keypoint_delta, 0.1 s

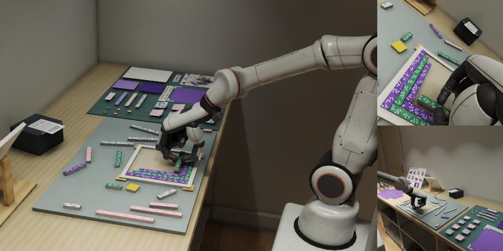R 12 747 1311, 1 100 0, -98 1 22, 1, tips 24 49 155, 26 78 157, 9 64 89, -15 61 79, -31 60 72. Base. Camera 782, 2 43 90, 100 -6 0

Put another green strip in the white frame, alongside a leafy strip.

R499505499495501501504501499t501507497i501494497m500500500r500500500l501500500 B500500500
